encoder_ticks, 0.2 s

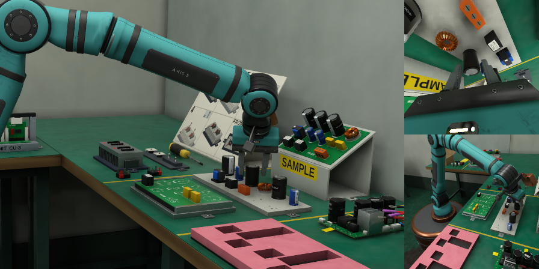R joints 40 16 93 28 68 -91, 709 -411 53, 34 29 -90, -65 76 0, 46. Camera -610 -1416 442, 73 66 -18, 67 -74 4
2499,2233,3109,2368,2824,1018,46

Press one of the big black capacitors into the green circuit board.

2499,2234,3113,2369,2819,1016,46
